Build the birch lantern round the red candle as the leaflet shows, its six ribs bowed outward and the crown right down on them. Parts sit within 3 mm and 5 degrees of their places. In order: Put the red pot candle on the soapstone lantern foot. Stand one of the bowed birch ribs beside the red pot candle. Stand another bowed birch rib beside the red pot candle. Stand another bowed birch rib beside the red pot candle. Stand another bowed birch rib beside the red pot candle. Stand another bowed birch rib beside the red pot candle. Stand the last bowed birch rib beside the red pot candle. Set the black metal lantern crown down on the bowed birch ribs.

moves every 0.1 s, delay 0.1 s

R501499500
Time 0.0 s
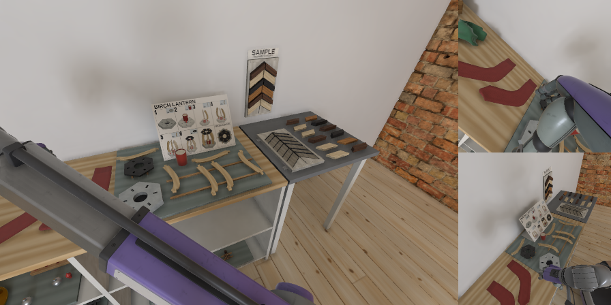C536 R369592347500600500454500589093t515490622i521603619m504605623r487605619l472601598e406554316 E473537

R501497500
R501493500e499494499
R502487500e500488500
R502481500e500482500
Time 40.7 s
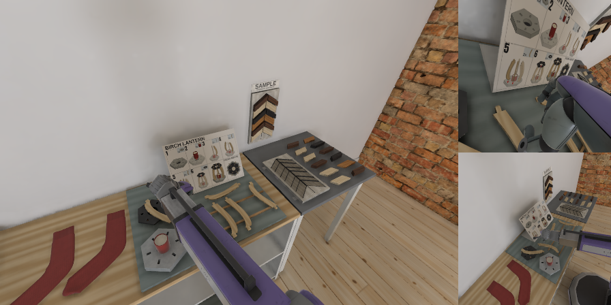C537 R451690408500600500544500590025t517518607i516579605m506536587r491531578l482533570e458637362 E473537

B484438500
B485442500
B486449500
B488456500
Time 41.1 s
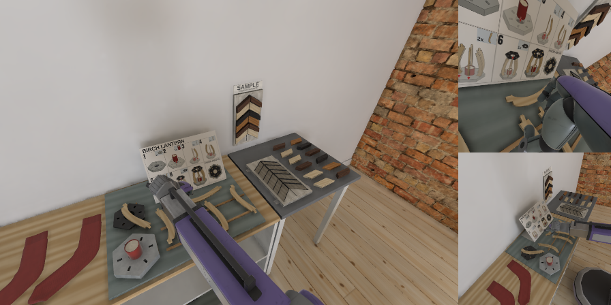C538 R451689404500600500542500591025t517518607i516579605m506536587r491531578l482533570e459637358 E473537

B491466500
B494476500
B496486500
hold
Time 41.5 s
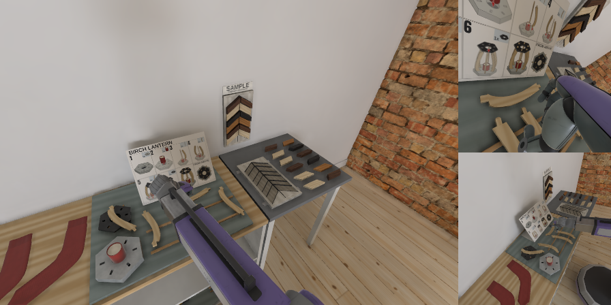C536 R440686409499600500544500590025t517518607i516579605m506536587r491531578l482533570e447634362 E473537

hold
hold
hold
hold
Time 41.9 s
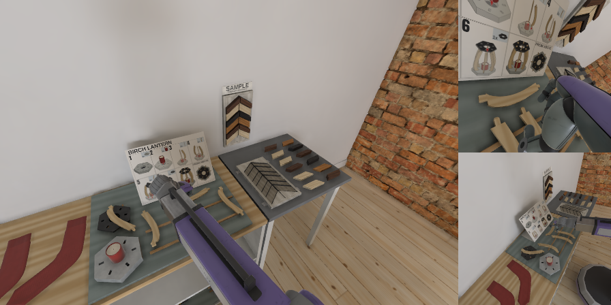C536 R440686409500600500544500590025t517518607i516579605m506536587r491531578l482533570e447634362 E473537

E508503
E532511
E564522
E593532
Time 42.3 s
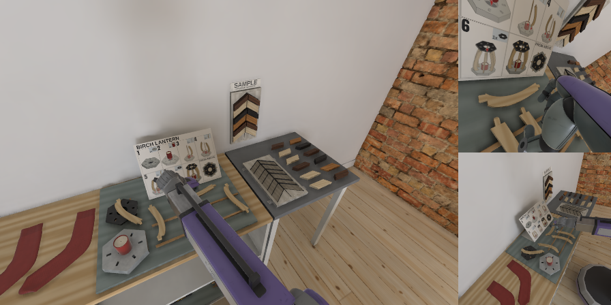C537 R446686411500600500547500588025t517518607i516579605m506536587r491531578l482533570e452633364 E479539

E606537
E599534
E573525
hold
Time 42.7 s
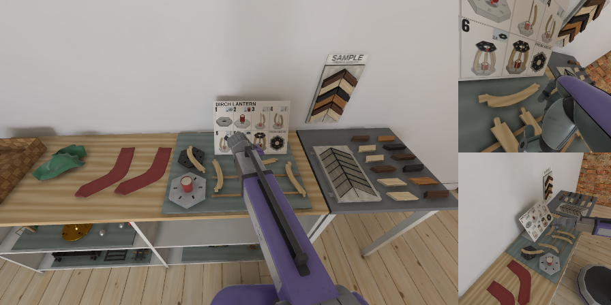C546 R527687412500600500578500562025t517518607i516579605m506536587r491531578l482533570e514635367 E503547

hold
hold
hold
hold
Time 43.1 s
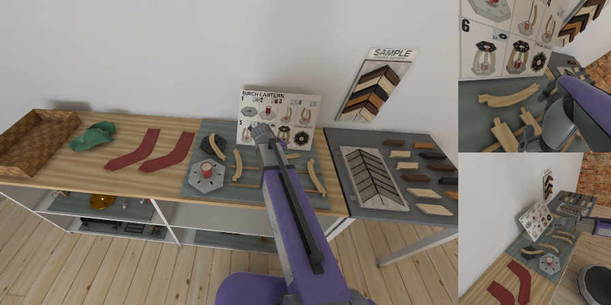C549 R553683409500600500586500551025t517518607i516579605m506536587r491531578l482533570e534630366 E507549

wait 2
Ri500501502
Rt501495506i499506508
Rt502487512i499516513
Rt500478514i499519511
Rt497478509i501515506
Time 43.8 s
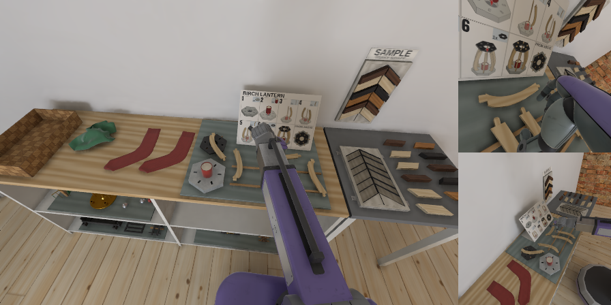C549 R554683409500600500586500551045t518505618i515594618m506536587r491531578l482533570e534630366 E507549

Rt499486504i501508501
Rt500493500i500505499
Rt501497500i500503499
Rt499498500
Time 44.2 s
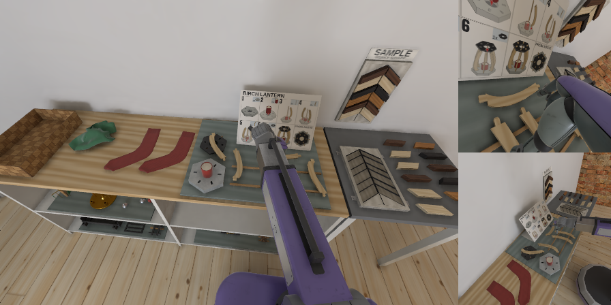C549 R554683409500600500586500551064t517491622i515603619m506536587r491531578l482533570e534630366 E507549

R497500500t498501500i500499500
R490501502
R476502504t499504500i500497501
R461504507t500506500i500497501
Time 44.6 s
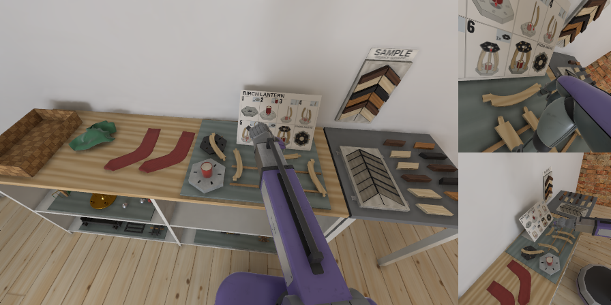C549 R548683410500600500586500551062t515492622i516602619m506536587r491531578l482533570e530631367 E507549

R451506510t500508500i500494502
R445507512t500505500i500492502
R443507512t500506500i500493502
R442506511t500507500i500492502
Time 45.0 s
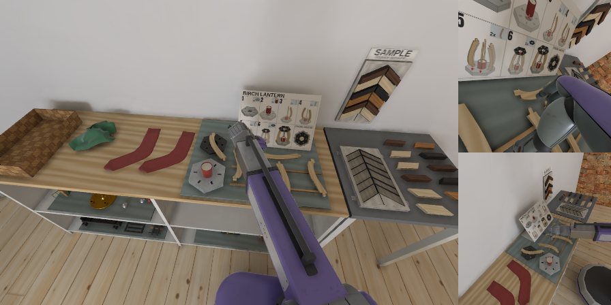C549 R525687415500600500586500551050t515500622i516594621m506536587r491531578l482533570e510634373 E507549

R442506511500499500500t500510500i500492501
R442507512t500511500i500490501
R447509511t500509500i500490501
R455511509t500507500i499491500
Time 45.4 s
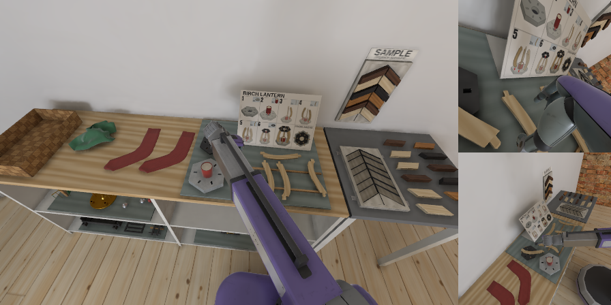C549 R501690420501600500586499551033t515512622i516583623m506536587r491531578l482533570e489637379 E507549

R467513506t500505500
R482512503t500505500
R493508501t500498500i500495500
Rt501514497i502479497m500499497r501499497l501499499
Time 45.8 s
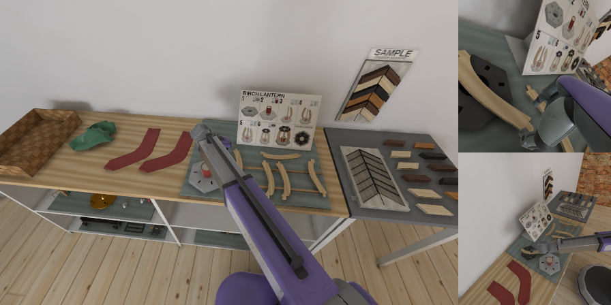C549 R491696422501600500586499552024t515517622i515576623m506536587r491531578l482533570e480642382 E507549

R501500499t500498500i500500501m501500500r501500500l500500501
Rt500501500m500500501
Rr500500501
R501502499
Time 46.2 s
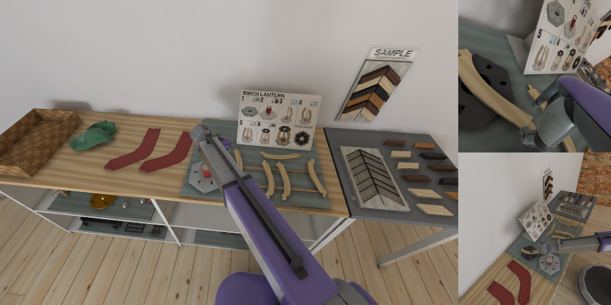C549 R491696422500600500586500552021t515519622i515575623m506536587r492531578l482532570e480642382 E507549

R502508498
R502513497
R502514498
R501512499
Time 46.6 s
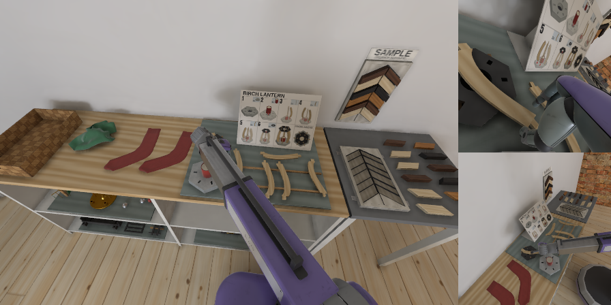C549 R491701421500600500586500552022t515519622i515575623m506536587r492531578l481532570e480646381 E507549

R501509499500501501500
R501505499
R501501499
hold
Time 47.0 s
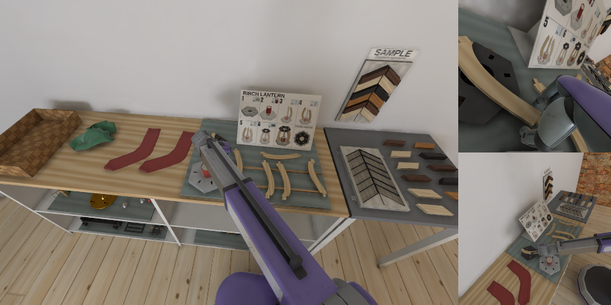C549 R491704421500600500586500551022t515519622i515575623m506536587r492531578l481532570e480649382 E507549

Rt499504500i500489499
R501499499t500505500i501488499
Rt500505500
Rt500504500i500497500
Rt500502500i500501500m500500499l501500500
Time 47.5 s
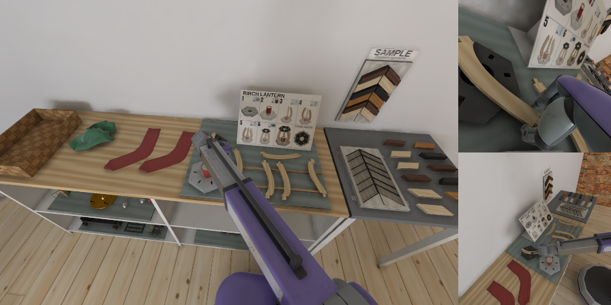C549 R491704421500600500586500551013t515523622i516566623m506536587r492531578l481532570e481649382 E507549

Rt500504499i500498500m500499497r500499497l501499498
Rm500498496r500499496l501499496
Rt501506499i501493499m500498496r500499496l501499496
Rm500498496r500499496l501499496
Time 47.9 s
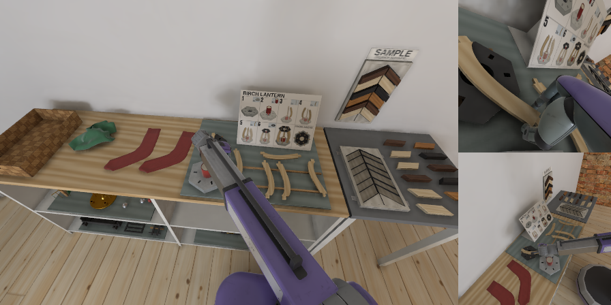C549 R491704421500600500586500551011t515524622i516566623m506535584r492530576l482532567e480649382 E507549

Rm500499496r500499496l501500497
Ri500495499r500499496
R500496499m500500497r500500497
R500491500
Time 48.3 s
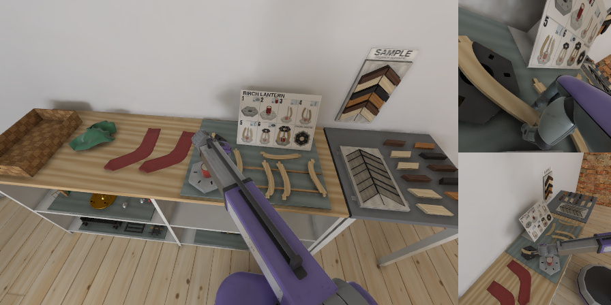C549 R491704421500600500586500551011t515524622i515565623m506534580r492529571l483531563e480648382 E507549

R500485501
R500480502
R498474504
R496468506500500499500
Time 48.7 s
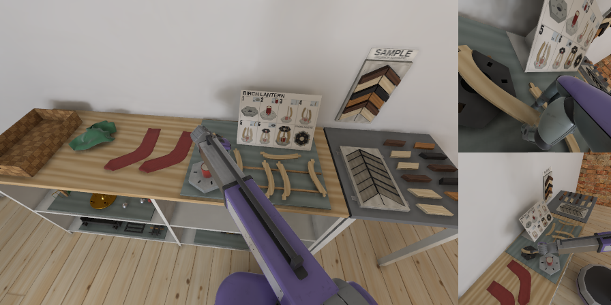C549 R490696422500600500586500551011t515524622i515565623m506534578r492530571l483531563e480642383 E507549

R494462509
R493459513499500500500
R490457519499500500500
R486457525499500499500
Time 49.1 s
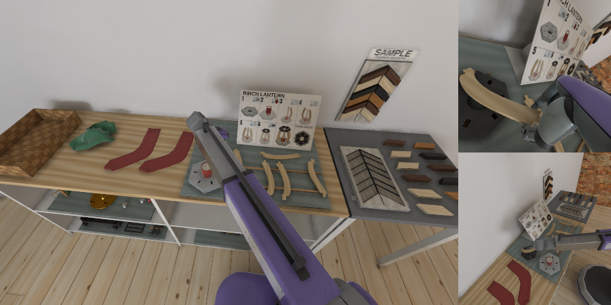C549 R487679428500600499586500551011t515524622i515565623m506534578r492530571l483531563e476627389 E507549

R484457527499500499500
R483457528498500499500
R485457523
R489458516499499499500
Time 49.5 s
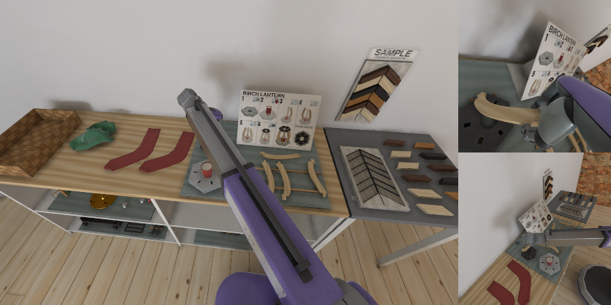C549 R480661440502600496586500551011t515524622i515565623m506534578r492530571l483531563e468611402 E507549

R491463504499498500500
R489470490498497501500
R482479479498494502500
R472489473496491503500
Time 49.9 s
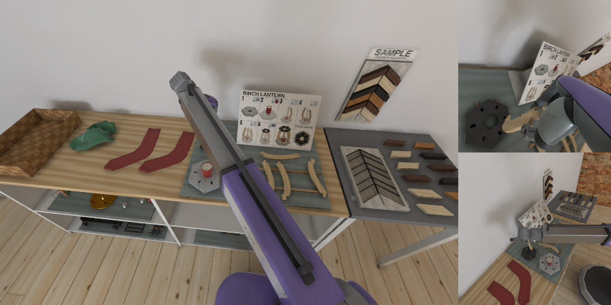C549 R474648437502600494583502555010t515524622i515565623m506534578r492530571l483531563e464600400 E507549

R467495467494489504500
R465497459493488504500
R467497453493488504500t499506499r500500498l501500500
R470496449493489503500
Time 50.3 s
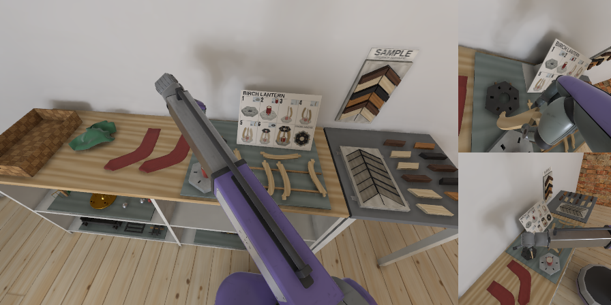C549 R459647421498599484572512568011t515524622i515565623m506534578r492530571l483531563e456597386 E507549

R473496450493489503500
R475497453494490503500
R479497460494492502500
R483498467495493501500
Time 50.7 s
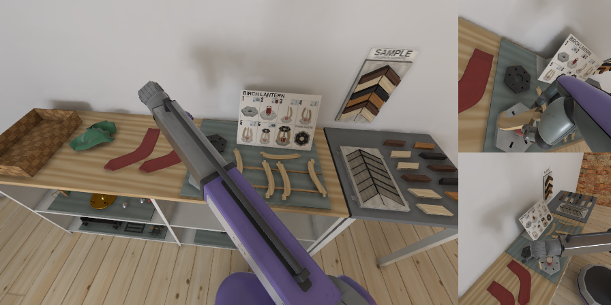C549 R448646401498597476561520576011t514524622i515565623m506534578r492530570l483531563e450595370 E507549

R488498477496495501500
R493498485497497501500
R497498492498498501500
hold
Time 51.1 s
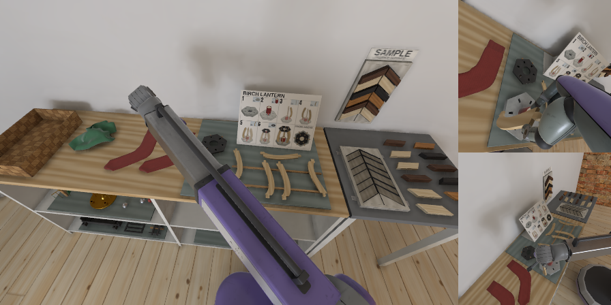C549 R444645394499596472557524579011t514524622i515565623m506534578r492530570l483531563e448594365 E507549

hold
Rt502506498
R501499499
R503499498t502510498i501492499m501499498r499500497l500500499
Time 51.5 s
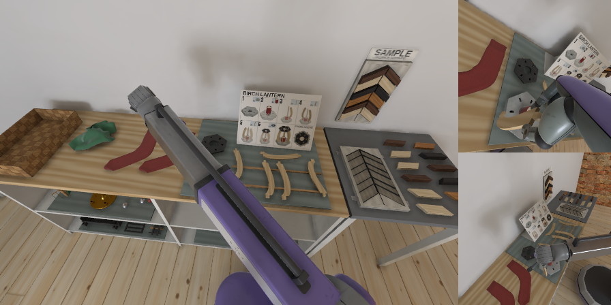C549 R444645394499596471557524579010t515524622i515565623m506534578r492530570l483531563e448594365 E507549

R505500497500501501500i501491499m501499496r500499496l501500498
R511501495499502502500t500510498m500499496r500499496l501500497
R518502492499502503500m500499496r500499496l501500497
R524503489499502503500t500511497m500500496r500500496
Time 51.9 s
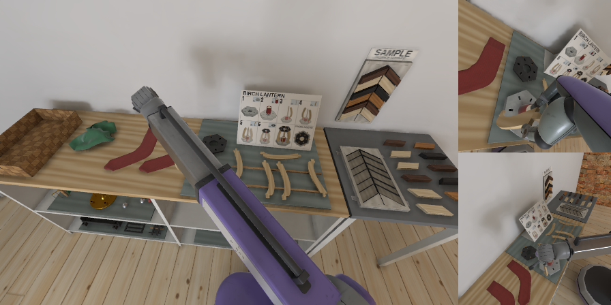C549 R448646392496595471557526577010t515524622i515564623m507533574r492529567l483531559e453594363 E507549

R528504486498502503500l500500498
R528505486498502502500
R526505487
R523504489t501511497m500500498r499500498
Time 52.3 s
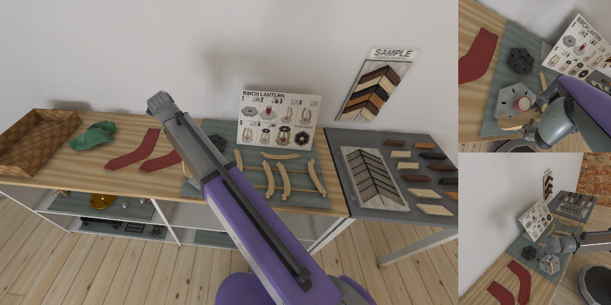C549 R459649386492595469559530575010t514524622i515564623m507533571r492529565l483531557e465596358 E507549

R518503491500500500500
R513502494
R510501496
R506500497
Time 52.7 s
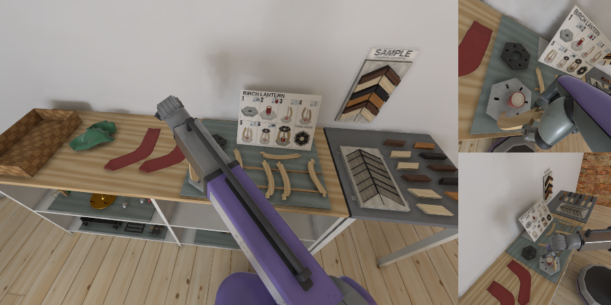C549 R465650383492595469559530575010t515524622i515564623m507533570r492528564l483531557e470598355 E507549

hold
hold
hold
R501500500
R500502500
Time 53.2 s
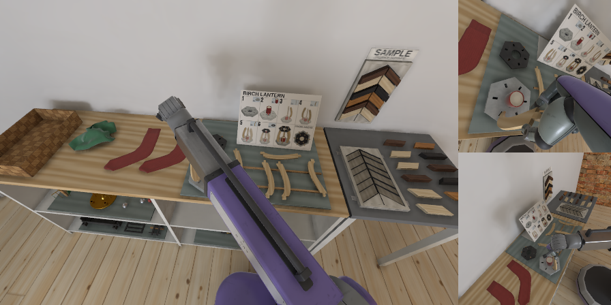C549 R465650383492595469559530575010t515524622i515564623m507533570r492528564l482531557e471598355 E507549

R500503500
R501503499
R502502499
R502502499
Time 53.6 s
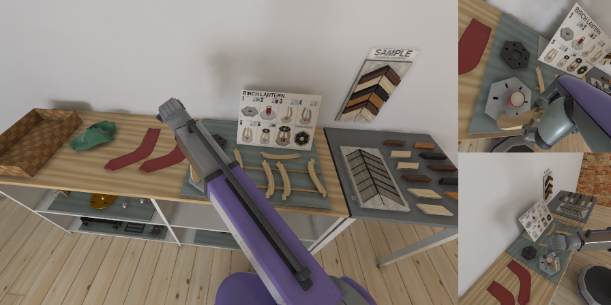C549 R465652383492595469559530575010t515524622i515564623m507533570r492528564l482531557e471599355 E507549

R502502499
R502502499
R502502499
R501503499
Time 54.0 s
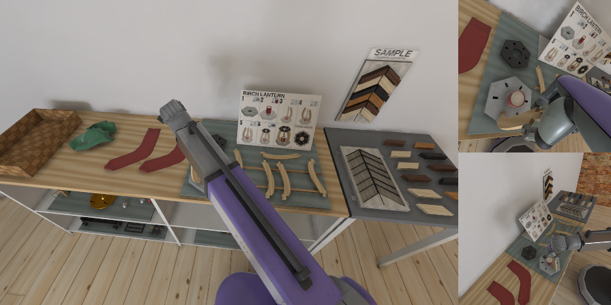C549 R466653383492595469559530575010t515524622i515564623m507533570r492528564l482531557e471601355 E507549

R502503499501500501500
R502504500
R502504500500500501500
R501504499
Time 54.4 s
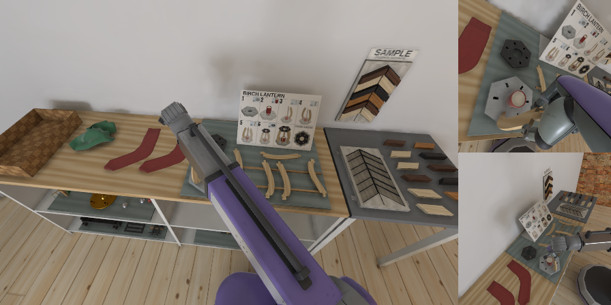C549 R466655383491595469558530575010t515524622i515564623m507533570r492528564l482531557e472602355 E507549

R501504499
R501505499
R501504499t502511497
R501499499
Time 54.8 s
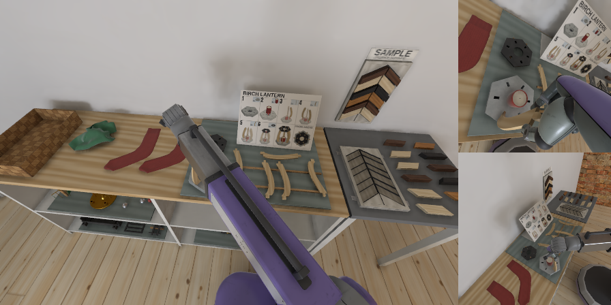C549 R466657383491595469558530575010t514524622i515564622m507533570r492528564l482531557e472604355 E507549

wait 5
Ri501493499
Rt501505499i501497499r500500499
Rt500499500i500501500r500501500
Rr499500500
Rt500499500r499500500
Ri500501500r500500499
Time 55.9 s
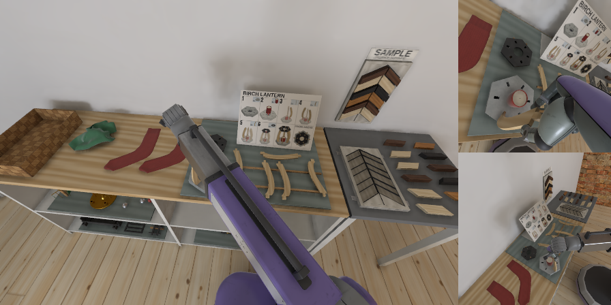C549 R466657383491595469558530575013t515522622i515566623m507533570r492529564l482531557e472604355 E507549

Rt500499500i499502500r500500499
Rt500495500i499506500m500500502r500500501l500500502
Rt500494500i500509500m500500506r500501505l500500506
Rt500496500m500500509r500501505l500500508
Rt500500499m500501507l500501509
Rt500502500r499502507
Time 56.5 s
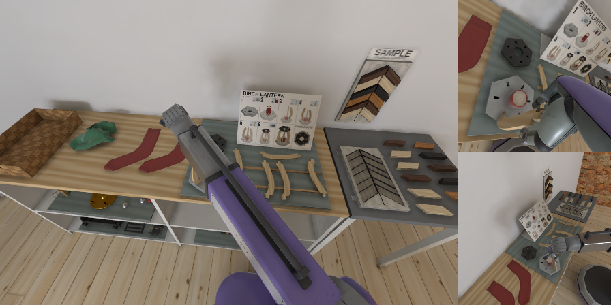C549 R466657383491595469558530575022t515517622i515574623m507533577r492529570l482531563e472604355 E507549

Rt500503500m499501503r499502507l500502504
Rm499501503r500500505l501501502
Rr500501502l501501502
Rm500501503r500500501l500500503
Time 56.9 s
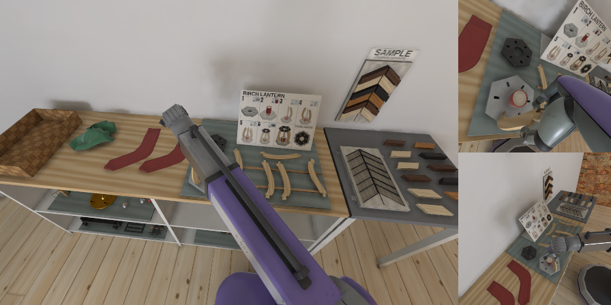C549 R466657383491595469558530575020t515520622i515575623m506534581r491531577l482532568e472604355 E507549

Rm500501503l500500502
Rm500501503
Rm500501503l500500501
Rm500501503
Rm500501502
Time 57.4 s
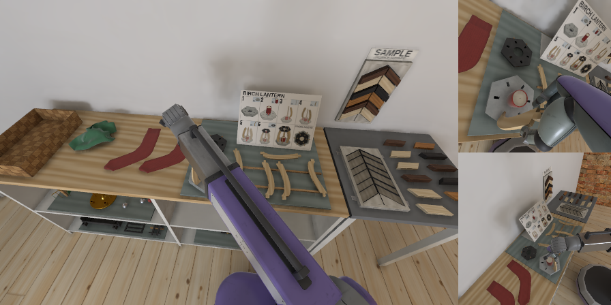C549 R466657383491595469558530575021t515520622i515575623m506536587r491531578l481532570e472604355 E507549

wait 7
R502499500
hold
hold
R501498499
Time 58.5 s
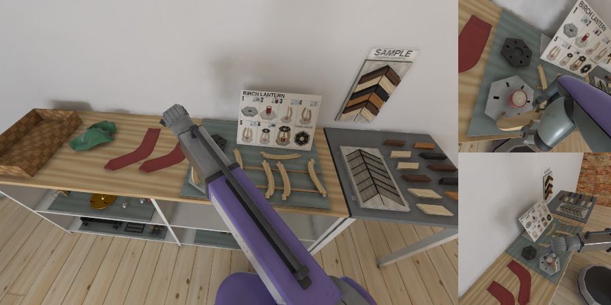C549 R466657383491595469558530575021t515520622i515575623m506536587r491531578l481532570e472604355 E507549

R501497500
R502495501
R503491503
R503483504
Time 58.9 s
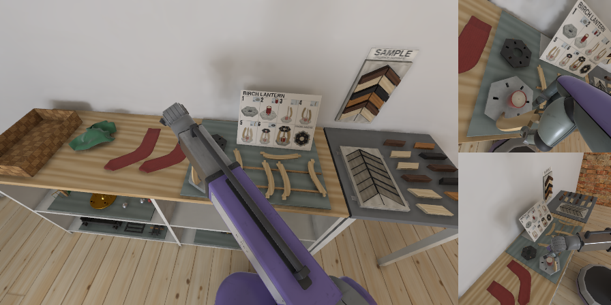C549 R467655384491595469558530575021t515520622i515575623m506536587r491531578l481532570e473602356 E507549

R503474503
R502474502
R502479501
R502487500
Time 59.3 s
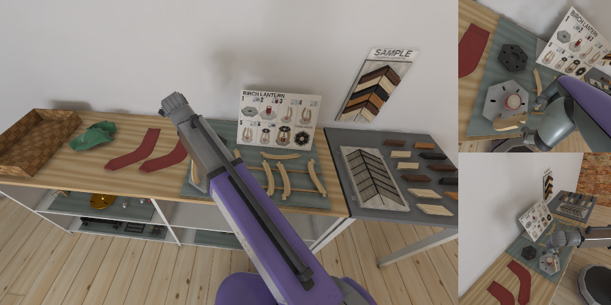C549 R467645385491595469558530575021t515520622i515575623m506536587r491531578l481532570e473594357 E507549

R501494499
hold
hold
hold
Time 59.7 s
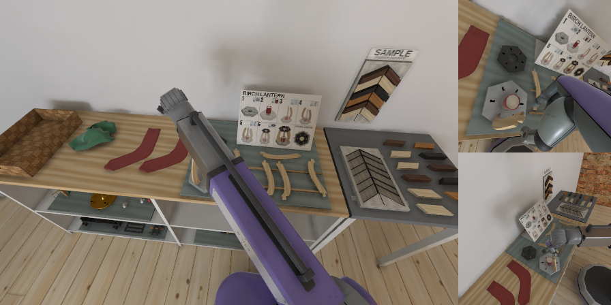C549 R467644385491595469558530575021t515520622i515575623m506536587r491531578l481532570e473593357 E507549

hold
Rt500499501i500502500
Rt500491501i500510499
Rt500481501i500520497
